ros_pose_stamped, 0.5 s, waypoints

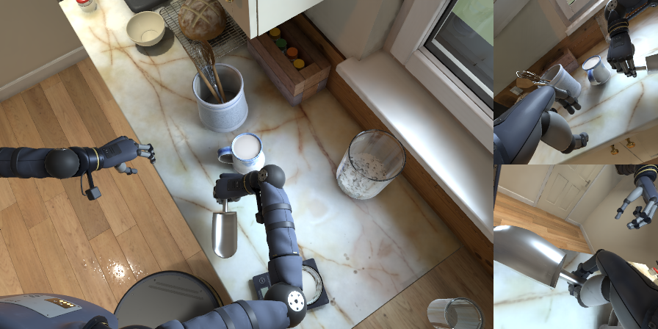R 479 -244 56, -3 18 -98, -17 97 19, 0, tips 16 43 122, 23 53 126, 7 46 123, -10 43 56, -22 42 51. L 500 -8 184, 11 -15 -98, -73 66 -19, 42, tips 15 -18 124, 24 -75 125, 6 -75 125, -10 -41 66, -21 -39 60. Camera 218 -422 1102, 35 12 -93, 21 -98 -5
right_pose: {position: {x: 0.4788, y: -0.2437, z: 0.0559}, orientation: {x: 0.086, y: -0.992, z: -0.094, w: 0.006}}
right_gripper: {position: 0.0000}
right_thumb: {thumb_x: 0.0158, thumb_y: 0.0430, thumb_z: 0.1220}
right_index: {index_x: 0.0226, index_y: 0.0531, index_z: 0.1260}
right_middle: {middle_x: 0.0067, middle_y: 0.0460, middle_z: 0.1227}
right_ring: {ring_x: -0.0105, ring_y: 0.0435, ring_z: 0.0557}
right_little: {little_x: -0.0220, little_y: 0.0420, little_z: 0.0511}
left_pose: {position: {x: 0.5001, y: -0.0084, z: 0.1838}, orientation: {x: -0.400, y: 0.912, z: -0.093, w: 0.019}}
left_gripper: {position: 0.0425}
left_thumb: {thumb_x: 0.0149, thumb_y: -0.0178, thumb_z: 0.1242}
left_index: {index_x: 0.0240, index_y: -0.0752, index_z: 0.1254}
left_middle: {middle_x: 0.0060, middle_y: -0.0754, middle_z: 0.1254}
left_ring: {ring_x: -0.0096, ring_y: -0.0406, ring_z: 0.0658}
left_little: {little_x: -0.0210, little_y: -0.0387, little_z: 0.0597}

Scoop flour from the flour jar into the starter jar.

right_pose: {position: {x: 0.4798, y: -0.2435, z: 0.0247}, orientation: {x: 0.080, y: -0.992, z: -0.101, w: -0.014}}
right_thumb: {thumb_x: 0.0129, thumb_y: 0.0660, thumb_z: 0.1105}
right_index: {index_x: 0.0207, index_y: 0.0389, index_z: 0.1198}
right_middle: {middle_x: 0.0052, middle_y: 0.0398, middle_z: 0.1186}
right_ring: {ring_x: -0.0107, ring_y: 0.0431, ring_z: 0.0556}
right_little: {little_x: -0.0213, little_y: 0.0412, little_z: 0.0514}
left_pose: {position: {x: 0.4999, y: -0.0084, z: 0.1839}, orientation: {x: -0.400, y: 0.912, z: -0.093, w: 0.019}}
left_gripper: {position: 0.0423}
left_thumb: {thumb_x: 0.0148, thumb_y: -0.0174, thumb_z: 0.1242}
left_index: {index_x: 0.0238, index_y: -0.0747, index_z: 0.1253}
left_middle: {middle_x: 0.0060, middle_y: -0.0752, middle_z: 0.1254}
left_ring: {ring_x: -0.0096, ring_y: -0.0406, ring_z: 0.0649}
left_little: {little_x: -0.0207, little_y: -0.0386, little_z: 0.0597}
